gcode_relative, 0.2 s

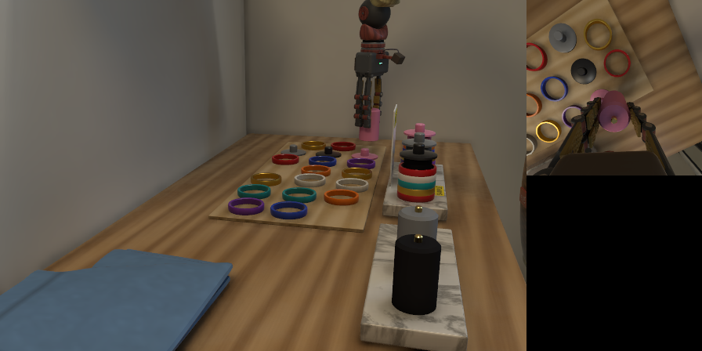R 484 -486 110, 0 0 -100, -54 -84 0, 52. Base. Camera 506 1029 372, 17 -95 -27, -98 -18 -1

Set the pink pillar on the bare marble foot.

G91 G1 X14.0 Y54.3 Z2.2 A0.2 B0.2 C16.1 S42.4
